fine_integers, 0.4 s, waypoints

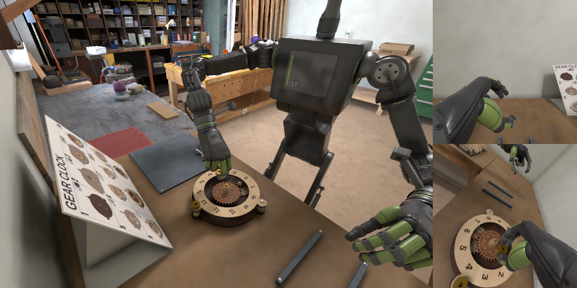R 517 -56 949, 0 0 -100, 35 94 0, 17, tips 15 29 124, 24 61 125, 6 61 125, -10 42 56, -22 42 51. L 566 308 1029, 60 -55 -58, -78 -24 -58, 50, tips 15 -15 124, 23 -79 126, 6 -79 125, -10 -41 66, -21 -39 59. Base. Camera 886 252 1362, -63 -55 -54, -67 74 2
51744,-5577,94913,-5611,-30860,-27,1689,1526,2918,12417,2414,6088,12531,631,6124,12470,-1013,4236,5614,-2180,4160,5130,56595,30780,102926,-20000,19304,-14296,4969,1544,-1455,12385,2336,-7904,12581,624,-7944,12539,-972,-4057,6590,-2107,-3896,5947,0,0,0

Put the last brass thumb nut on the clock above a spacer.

49514,4104,94880,-3982,-31084,-11,197,1647,4664,11858,2249,5134,12228,578,5516,12183,-1058,4189,5655,-2127,4118,5170,56619,30801,102891,-19992,19308,-14292,4970,1549,-1453,12386,2335,-7899,12528,620,-7908,12525,-978,-4068,6637,-2083,-3900,5958,3,1,0
